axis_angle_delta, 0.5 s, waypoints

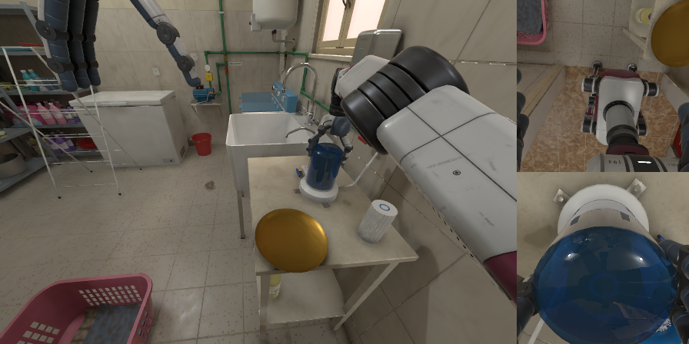R 748 -301 969, 0 1 -100, 74 67 0, 96, tips 0 -57 145, 23 53 147, 0 57 147, -23 52 147. L 522 137 1248, 0 0 -100, 0 -100 0, 126, tips 0 76 145, 23 -74 147, 0 -74 147, -23 -74 147. Camera 235 -7 1277, 81 -7 -58, -9 -100 0

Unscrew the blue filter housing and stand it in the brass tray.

right position: 0.3 -0.2 0.1; rotation: 0.00 -0.01 1.00 61.4; gripper: 8.1; thumb: 0.0 3.2 -0.2; index: 0.0 -1.5 0.0; middle: 0.0 -2.1 0.0; ring: 0.0 -1.3 0.0
left position: 0.1 -0.1 0.0
